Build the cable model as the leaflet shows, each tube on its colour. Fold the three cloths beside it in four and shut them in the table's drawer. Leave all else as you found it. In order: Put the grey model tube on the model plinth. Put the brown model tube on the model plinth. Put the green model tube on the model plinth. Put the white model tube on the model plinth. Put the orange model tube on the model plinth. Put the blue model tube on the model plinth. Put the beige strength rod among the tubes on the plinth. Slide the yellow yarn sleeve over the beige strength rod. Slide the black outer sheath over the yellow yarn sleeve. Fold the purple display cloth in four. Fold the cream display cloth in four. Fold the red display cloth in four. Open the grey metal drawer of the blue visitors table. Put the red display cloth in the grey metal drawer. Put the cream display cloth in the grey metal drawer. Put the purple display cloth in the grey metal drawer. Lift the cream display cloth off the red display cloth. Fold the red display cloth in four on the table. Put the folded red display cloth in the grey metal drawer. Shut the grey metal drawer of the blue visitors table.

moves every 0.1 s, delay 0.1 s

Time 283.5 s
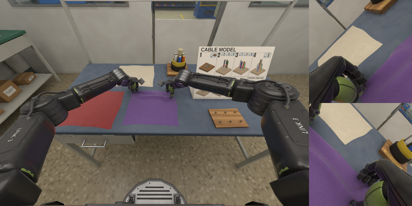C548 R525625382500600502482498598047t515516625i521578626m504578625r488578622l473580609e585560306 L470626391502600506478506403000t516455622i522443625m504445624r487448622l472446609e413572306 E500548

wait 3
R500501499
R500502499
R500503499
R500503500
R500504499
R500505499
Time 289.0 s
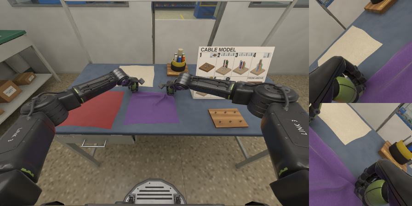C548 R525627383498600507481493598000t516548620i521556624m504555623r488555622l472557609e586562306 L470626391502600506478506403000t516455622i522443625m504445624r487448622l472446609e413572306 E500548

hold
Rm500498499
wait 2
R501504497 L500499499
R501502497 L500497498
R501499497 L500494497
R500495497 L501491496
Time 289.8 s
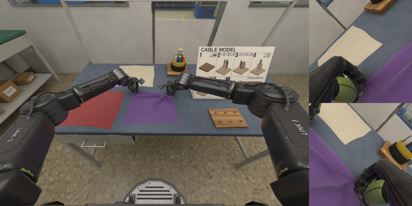C548 R525626382499600506482494598000t516549620i521556624m504554623r488554622l473556609e586562305 L470625390502600506478506403000t516455622i522443626m504445624r487448622l472446609e413572305 E500548

R500490497 L501487495
R500485497i499491497r500499500 L500486494
R501484498t502509497 L500485494
R500485498t502508497l500499500 L501486494
R500487498t502508497i500490496m500498500 L501487495
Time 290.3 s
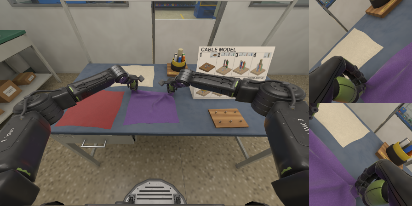C548 R525620381499600506481494598000t515550620i520557625m504554623r488553622l473555609e588559305 L470618388502600506478506403000t516455622i522443626m504445624r487448622l472446609e410569305 E500548

R500489498t500492505i501496501m500499503r500495500l500495500 L500490496
R500493499r500498500l500498500 L500494497
Rt500494504i500495500m500497501
Rt501501500i499494498m500498499
R500499499t502513495i499491496m501495498
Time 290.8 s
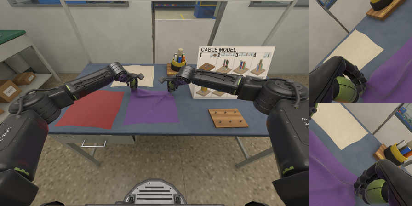C548 R525618381499600506481494598000t515543624i521553626m504552625r488551622l473553609e588558305 L470616387502600506478506403000t516454622i522443626m504445624r487448622l472446609e409568305 E500548

hold
Rt501503499i500497499m500499500
hold
Rt500501499
hold
hold
hold
hold
hold
hold
hold
hold
hold
Rt501504499i499497499
hold
hold
Rt501503499i500497499
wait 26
Li499513495
hold
hold
hold
hold
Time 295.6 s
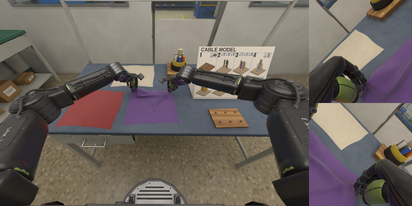C548 R525618381499600506481494598000t515543624i521553626m504551625r488551622l473553609e588558305 L470616387502600506478506403000t516454622i522443626m504445624r487448622l472446609e409568305 E500548

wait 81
Rt500502499i500498499
R500499500500499500500t500498500i500501500m500502500r500503500l500503500
R500499501500498500500t500493500i500505500m500506500r500507500l500505500
R499499501499497500500t500492500i500506500m500508500r500508500l500508500
R499499501499496500500t500489501i500509500m500510500r500508500
R499499502500496500500t500493501i500506500m500506500r500506500l500507500
R499499503500496499500t501492501i499508500m500508500r500509500l500508500
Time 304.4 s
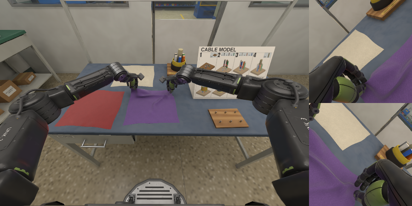C548 R525618382499600505476495597012t514534624i522560625m504560625r488560622l473561609e587558305 L470616387502600506478506403000t516454622i522443626m504445624r487448622l472446609e409568305 E500548

R499499502499496499500r500506500l500507500
R499498502499495500500t500492500i500508500m500509500r500509500l500509500
R499499502499495500500t500496500i500504500m500504500r500504500l500505500
R499499502499496500500t500491500i500508500m500508500r500508500l500509500
R499499502500496500500t500496500i500504500m500504500r500504500l500504500
